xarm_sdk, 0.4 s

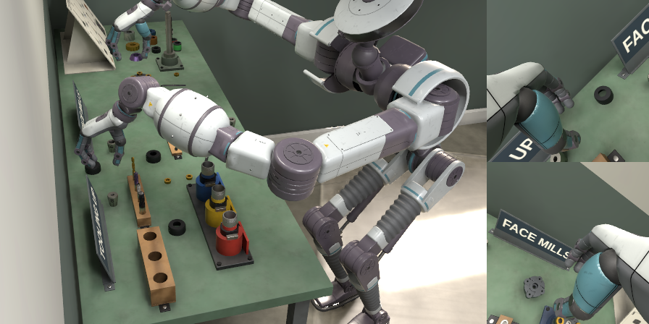R 643 -578 1039, 1 0 -100, 94 -35 1, 62, tips 22 17 153, 30 99 155, 6 100 154. L 882 -219 917, 0 2 -100, -85 53 1, 44, tips 21 -26 153, 33 -90 155, 9 -91 155. Camera 1293 1104 1851, -45 -69 -57, -85 53 4
right.set_servo_cartesian([642.6, -578.3, 1038.9, 179.7, 0.1, 69.8])
right.set_gripper_position(444)
right.move_thumb(21.5, 16.7, 152.9)
right.move_index(29.7, 98.9, 154.6)
right.move_middle(6.0, 99.7, 154.2)
left.set_servo_cartesian([882.2, -219.1, 917.0, 179.5, 0.9, -121.8])
left.set_gripper_position(317)
left.move_thumb(21.4, -25.7, 153.3)
left.move_index(33.4, -90.3, 154.7)
left.move_middle(9.0, -90.6, 154.8)

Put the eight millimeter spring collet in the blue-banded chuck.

right.set_servo_cartesian([642.9, -578.4, 1038.5, 179.7, 0.1, 69.7])
right.set_gripper_position(447)
right.move_thumb(21.6, 16.2, 153.0)
right.move_index(29.7, 99.0, 154.8)
right.move_middle(5.9, 100.2, 154.0)
left.set_servo_cartesian([888.0, -190.9, 896.1, 179.4, 0.2, -156.3])
left.set_gripper_position(319)
left.move_thumb(21.5, -24.9, 153.3)
left.move_middle(8.9, -90.9, 154.9)
